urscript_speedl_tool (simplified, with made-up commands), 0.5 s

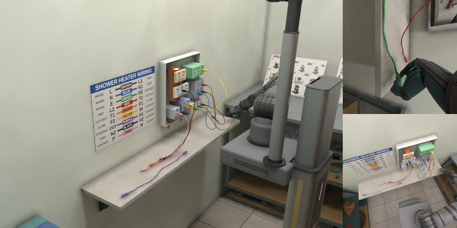R 396 812 2014, 9 81 58, -99 0 16, 2, tips 17 29 90, 15 48 91, 5 38 53. Base. Camera 835, 0 37 93, 100 -1 0

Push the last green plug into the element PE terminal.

speedl(in_tool([-0.006, -0.009, -0.038, -0.02, 0.05, -0.05]), a=5)
rq_move(255)
set_thumb([-0.002, 0.001, 0.000])
set_index([0.000, 0.000, 0.000])
set_middle([0.000, 0.000, 0.000])
set_base([0.000, 0.000, 0.000])
